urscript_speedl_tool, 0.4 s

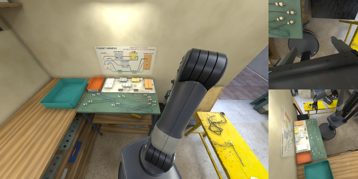R 298 587 441, 0 100 0, 95 0 31, 110. Base. Head -18 46. Camera 727, 0 72 70, 100 0 0

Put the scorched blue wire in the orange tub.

speedl(in_tool([0.001, -0.002, 0.000, 0.00, 0.00, 0.00]), a=5)
rq_move(0)
set_base([0.138, 0.251, -0.444])
set_head([0.00, 0.00])
